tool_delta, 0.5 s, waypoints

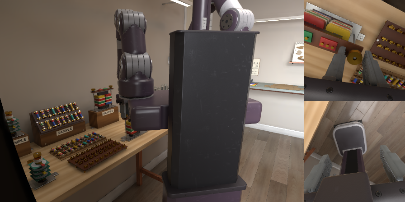R 186 195 1015, 0 100 0, 99 0 16, 94. L -148 345 1005, 0 100 0, -41 0 -91, 34. Base. Camera 498, 0 26 97, 100 0 0

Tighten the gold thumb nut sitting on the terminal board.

R500500500 L500500501500501375500
